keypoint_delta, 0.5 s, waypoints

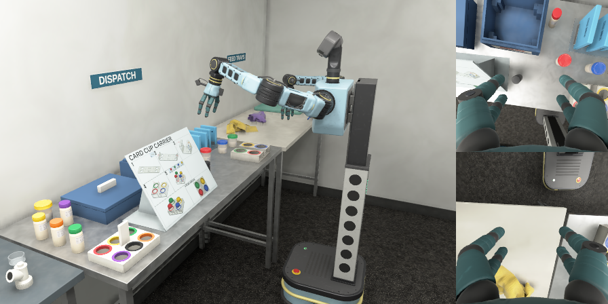R 369 514 2189, 0 100 0, -39 0 -92, 83, tips 19 -50 131, 19 49 131, -19 50 131, -19 -50 131. L -97 365 1657, -28 96 9, 32 0 95, 83, tips 19 50 131, 19 -50 131, -19 -50 131, -19 50 131. Base. Camera 1530, 0 32 95, 100 0 0

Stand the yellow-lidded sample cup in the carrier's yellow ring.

R499500498504498507499501499t500500500i500501500m500501501r500501501 L499500499502501505499501496t500501500i500500500m500499500r500501500 B505544492
